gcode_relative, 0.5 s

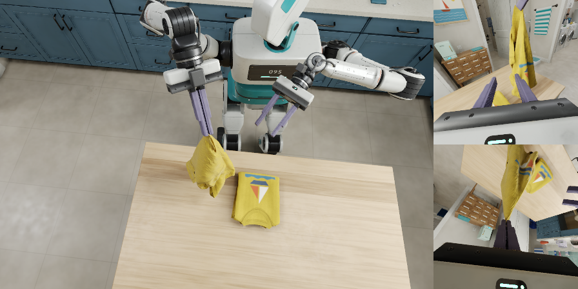R 513 -246 518, 66 23 -72, -41 91 -9, 2. L 419 -60 351, 73 -59 -34, -63 -78 1, 52. Base. Camera 831 -217 1155, -40 0 -92, -1 100 0

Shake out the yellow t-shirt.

T1 G91 G1 X-0.1 Y1.8 Z-0.4 A3.3 B1.2 C-2.6 S0.0
T2 G91 G1 X2.3 Y-2.8 Z2.8 A-0.5 B-1.5 C-0.9 S48.9
